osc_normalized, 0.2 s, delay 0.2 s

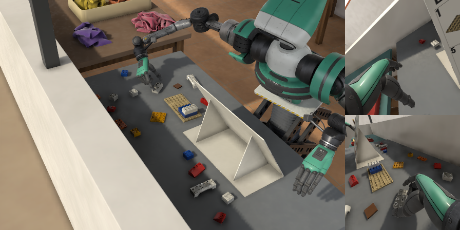R 343 -524 37, -28 59 -76, 90 43 0, 52, tips 15 1 125, 15 93 126, 7 44 74, -10 41 65, -21 40 59. L 473 364 148, 0 1 -100, -100 0 0, 96, tips 15 12 123, 21 -106 124, 4 -106 125, -13 -107 122, -28 -104 102. Base. Camera 1455 725 1189, -54 -56 -63, -72 70 0

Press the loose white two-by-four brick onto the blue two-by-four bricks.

[0.004, 0.004, 0.068, -0.247, -0.116, 0.000, -0.09, 0.000, 0.000, 0.000, 0.000, 0.000, 0.000, 0.000, 0.000, 0.000, 0.000, 0.000, 0.000, 0.000, 0.000, 0.000, 0.000, 0.000, 0.000, 0.000, 0.000, 0.000, -1.00, 0.000, 0.000, 0.000, 0.000, 0.000, 0.000, 0.000, 0.000, 0.000, 0.000, 0.000, 0.000, 0.000, 0.000, 0.000, 0.000, 0.000, 0.000]
